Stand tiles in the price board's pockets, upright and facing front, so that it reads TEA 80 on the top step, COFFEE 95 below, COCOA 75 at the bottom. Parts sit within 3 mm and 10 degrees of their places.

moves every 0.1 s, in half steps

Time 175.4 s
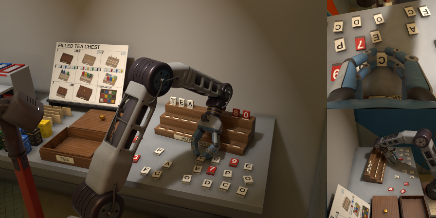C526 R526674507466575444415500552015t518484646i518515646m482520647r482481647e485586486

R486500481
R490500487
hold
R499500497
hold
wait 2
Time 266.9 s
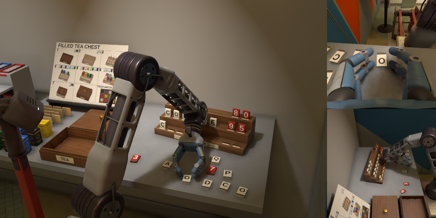C526 R510673480480550416403501524034t518475647i518525647m482525647r482475647e475579482

hold
hold
R500502500500500500500t500502500i500498500m500498500r500502500
R500502500497500501500t500505500i500495500m500495500r500506500
Rt500508500i500491500m500492500r500509500
Rt500505500i500495500m500493500r500506500
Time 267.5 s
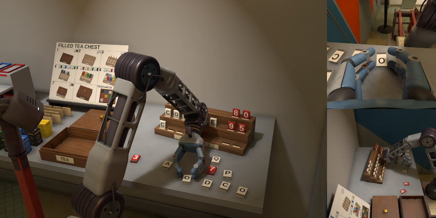C526 R510674480479548415403500524025t518480647i518521647m482522647r482478647e475580483

Rt500505500i500495500r500506500
Rt500501500i500498499m500497499r500504499
Rt500501499i500497499m500496498r500505498
R500498500503500499500r500505498
R497484503507498494500
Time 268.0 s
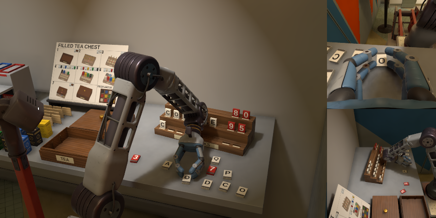C526 R510673480480550416403501524016t518484646i518515646m482521646r482480647e475580482

R495466507514498489500m500496499
R492456514525496483500
R490454524535496476500
R486456533541496472500
R484460541545496472500
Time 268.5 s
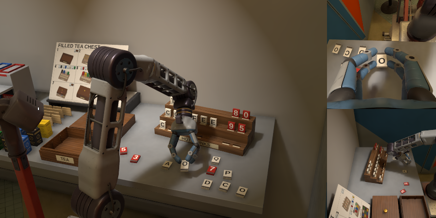C526 R508662487496574433404515522016t518484646i518515646m482521646r482480647e460570468

R483466549550494471500
R481470555551496472500
R480474561552498477500
R482478566553498479500
R481484574554498480500
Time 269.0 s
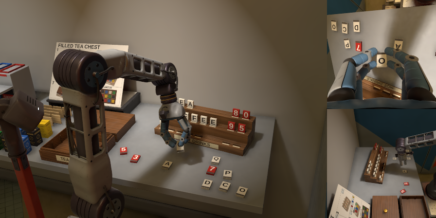C526 R503656505518595476408525529016t518484646i518515646m482521646r482480647e442566449

R479486583555500483500
R479492593556502487500
R480498600556504492500
R479506609556508496500
R479514613556510501500
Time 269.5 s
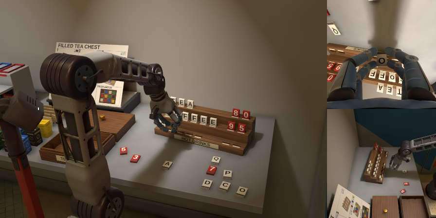C526 R498655533527593524412514544016t518484646i518515646m482521646r482480647e437566440

R483524604549510504500
R488532584537508505500
R493536556521506507500
R499532532508504506500
R503520514
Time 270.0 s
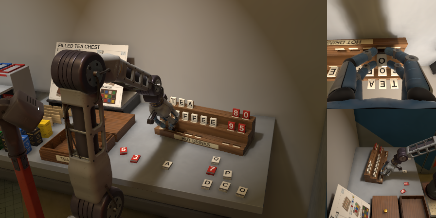C526 R496663551525587543414499552016t518484646i518515646m482521646r482480647e441566448

R501508503
hold
hold
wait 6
R500504500499500502500
R502510501500500504500
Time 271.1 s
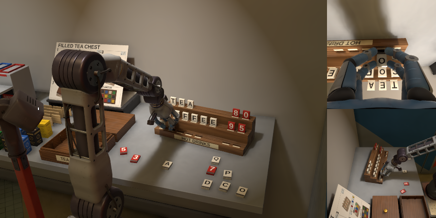C526 R496663551525587543414499552016t518484646i518515646m482521646r482480647e442566449

R502512501
R500514500
R498514499
R500516500
R500510500
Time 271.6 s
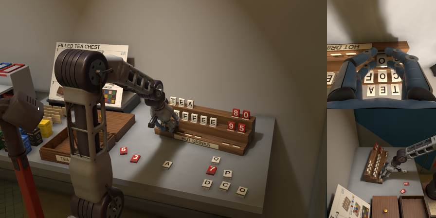C526 R496667551523587543414498552016t518484646i518515646m482521646r482480647e443566451

hold
hold
hold
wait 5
R500502500m500496499
Rt500498500i500503500m500498499r500502499
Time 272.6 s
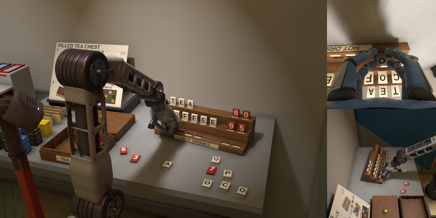C526 R496668551523587543414498552016t518484646i518515646m482521646r482480647e443566451

R500502500t500494501i500507501m500502500r500498500
Rt500492501i500510501m500504500r500495500
Rm500504500r500495500
hold
R496496494
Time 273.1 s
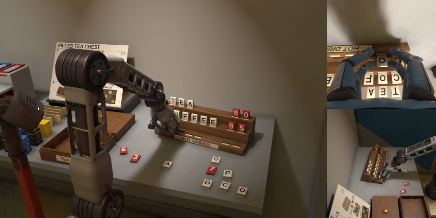C526 R496668551523587543414498552033t518476647i518525647m482525646r482475647e443566452

R495490487
R497484472499500497500
R502478455495500496500
R519474432484500497500
R537474409470498498500
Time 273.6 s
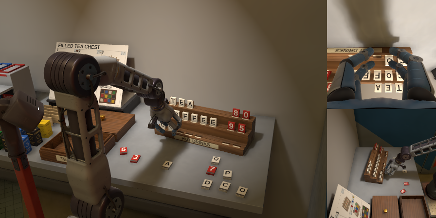C526 R498663538525590536414504551034t518475647i518525647m482525646r482474647e439566443

R550476395459498500500
R559480390449498502500
R566484389445500507500
R569488391442504512500
R569494397443506517500
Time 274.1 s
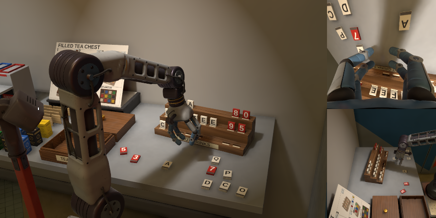C526 R514658507519598492413520545034t518475647i518525647m482525646r482474647e441566446

R567498405443506521500
R565502410445508526500
R564506417448510530500
R561510424449510532500
R560516428450510535500
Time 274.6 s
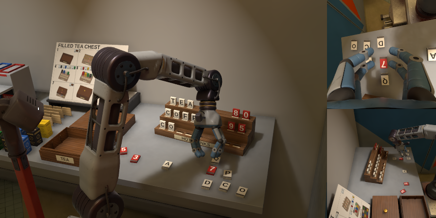C526 R530659483491584447411517542034t518475647i518525647m482525646r482474647e463570462

R557522433453512538500
R554528441456512540500
R544532454463510536500
R534534467469508530500
R522534479479504524500
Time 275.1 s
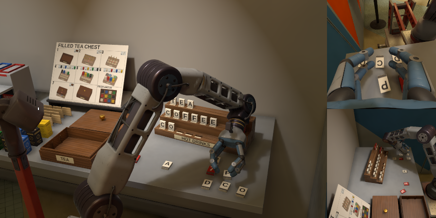C526 R541665470462554425412502547034t518475647i518525647m482525646r482474647e492585475

R512530488487502514500
R504518495495502507500
hold
hold
hold
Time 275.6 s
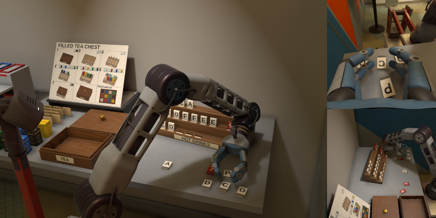C526 R542668468458550424412500548034t518475647i518525647m482525646r482474647e497589477

R502516501
R502528501
R500526500
R500514500
R500508500
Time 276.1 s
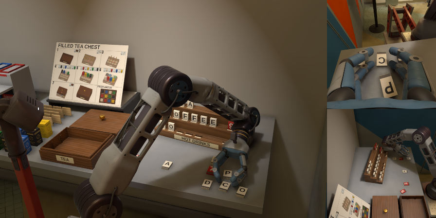C526 R542673469458550424412500548034t518475647i518525647m482525646r482474647e499591478

hold
Rr500501500
hold
Rt500502500i500498500m500499500r500502500
R500500500497498501500t500505500i500494500m500495500r500506500
Rt500508500i500491500m500492500r500509500
Rt500505500i500495500m500490500r500505500
Rt500505500i500494500m500495500r500506500
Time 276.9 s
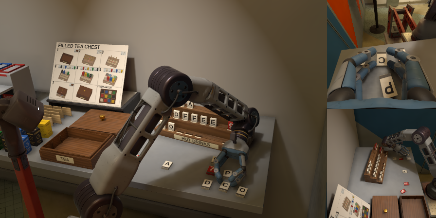C526 R542673469459549423412500547020t518482647i518518647m482521647r482480647e499591478

Rt500501500i500497499m500497499r500504499
Rt500501499m500497498r500505498
Rr500505498
R499498502
R496482505502500494500
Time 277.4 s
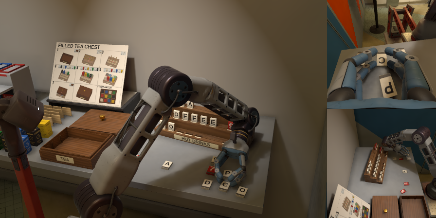C526 R542673469459549423412501547016t518484646i518515646m482521647r482480647e499591478

R492464509509498489500
R484452521520494480500
R476448535527492473500
R467450547534490467500
R460458557541488466500
